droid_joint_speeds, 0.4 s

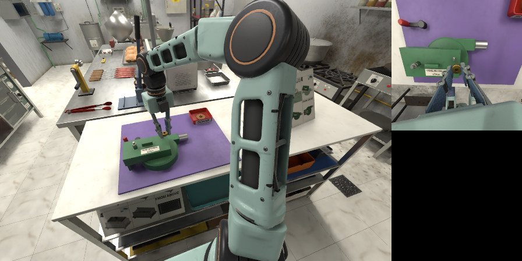R joints 29 27 51 96 -23 68 -169, 506 81 151, 0 0 -100, 29 -96 0, 23. Torso joints 305. Base. Camera 0 109 589, 71 -24 -66, -31 -95 0

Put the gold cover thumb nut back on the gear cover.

[0.03, 0.09, 0.10, 0.00, -0.11, 0.00, -0.07, 0.99, -0.002, 0.000, 0.000, 0.000]
